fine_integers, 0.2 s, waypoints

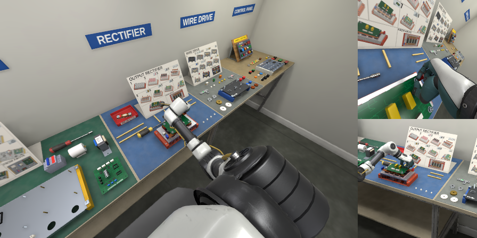R 500 -451 82, 5 -7 -100, 60 -80 9, 1, tips 17 35 107, 18 57 109, 6 45 63, -10 43 56, -22 42 51. Base. Head -40 48. Camera 52 -56 699, 51 -43 -74, -64 -77 0
49987,-45084,8151,28981,9680,402,69,1712,3512,10653,1838,5677,10851,639,4485,6303,-1019,4271,5606,-2243,4184,5125,0,0,0,-6964,8345

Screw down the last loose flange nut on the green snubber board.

50056,-44968,8195,28993,9714,362,653,1712,3012,10753,1738,6177,10851,638,4365,6302,-1028,4289,5589,-2221,4184,5254,3,1,2,-6966,8347
